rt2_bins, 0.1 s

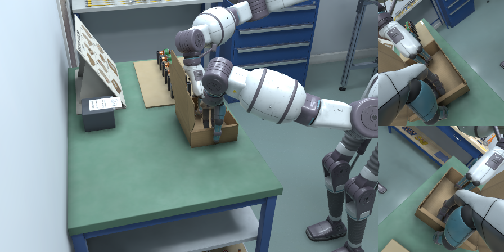R 739 -122 908, 5 -25 -97, -5 97 -25, 27, tips 23 32 153, 34 80 154, 9 79 154. L 744 81 916, 4 26 -96, 0 96 26, 29, tips 21 -31 153, 34 -80 154, 8 -80 154. Base. Camera 1107 1102 1656, -22 -81 -55, -96 26 0

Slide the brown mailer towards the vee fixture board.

0 128 128 128 128 128 128 204 128 129 128 128 128 128 128 128 128 128 128 128 128 128 128 199 128 127 128 128 128 128 128 128 128 128 128 128
